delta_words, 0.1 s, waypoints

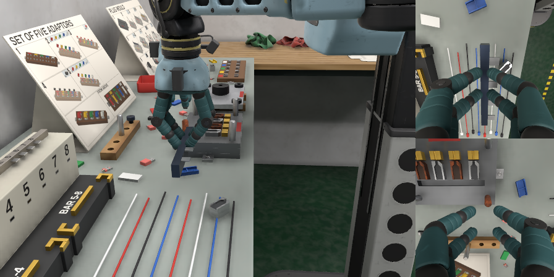R -69 264 854, 1 100 1, -10 1 -99, 24, tips 18 -20 131, 19 20 131, -19 20 131, -19 -20 131. L -42 257 623, 0 100 0, 99 0 -11, 5, tips 18 10 130, 19 -11 130, -19 -11 130, -19 11 130. Base. Camera 392, -1 39 92, 100 2 0

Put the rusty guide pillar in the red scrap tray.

R left 2 down 18 near 4 tipleft 1 close 1t500499500i500500500m500499499r500501499 L right 1 up 1 away 1 tipaway 0 close 5t500476486i500538472m500538472r500463472 B500500500
